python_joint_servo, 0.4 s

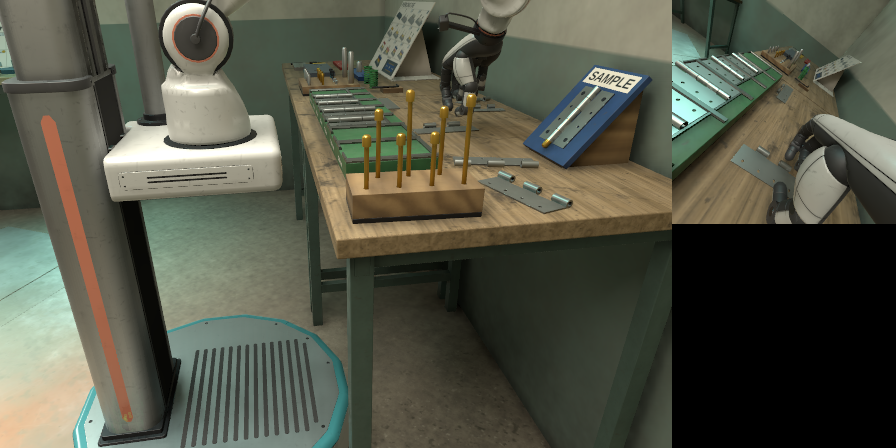R joints -2 31 96 25 71 -132, 610 158 859, -3 0 -100, 2 100 0, 25, tips 23 34 155, 24 98 156, 9 61 106, -14 57 94, -31 56 85. Torso joints 471. Base. Camera 166 -906 1118, 13 89 -43, 99 -16 -2
arm.servo_j([-0.028, 0.550, 1.676, 0.428, 1.243, -2.304])
arm.gripper.move(0.025)
arm.move_thumb(0.023, 0.034, 0.155)
arm.move_index(0.024, 0.098, 0.156)
arm.move_middle(0.009, 0.061, 0.106)
arm.move_ring(-0.014, 0.057, 0.094)
arm.move_little(-0.031, 0.056, 0.085)
torso.move(0.471)
base.move(0.000, 0.000, 0.000)

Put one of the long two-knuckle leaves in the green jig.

arm.servo_j([-0.036, 0.544, 1.708, 0.451, 1.213, -2.312])
arm.gripper.move(0.024)
arm.move_thumb(0.023, 0.034, 0.154)
arm.move_index(0.023, 0.099, 0.156)
arm.move_little(-0.030, 0.055, 0.085)
